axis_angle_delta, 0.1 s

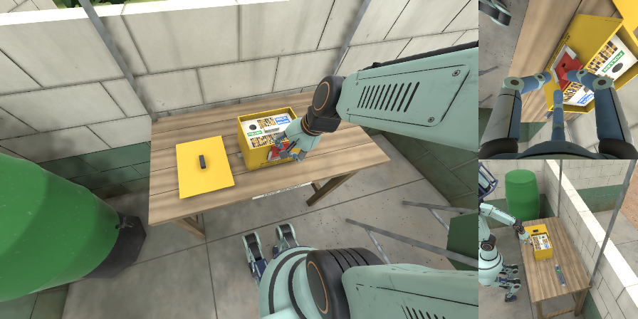R 318 -46 175, 29 1 -96, 96 2 29, 31, tips 0 -21 146, 21 12 146, -21 12 146. Base. Camera 50 193 602, 52 -14 -84, -25 -97 0

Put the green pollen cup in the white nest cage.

position: 1.0 -2.9 2.1; rotation: -0.56 0.49 -0.67 1.5; gripper: 3.0; thumb: 0.0 -0.1 0.0; index: -0.1 -0.1 0.0; middle: 0.1 -0.1 0.0
base: 0.0 0.0 0.0
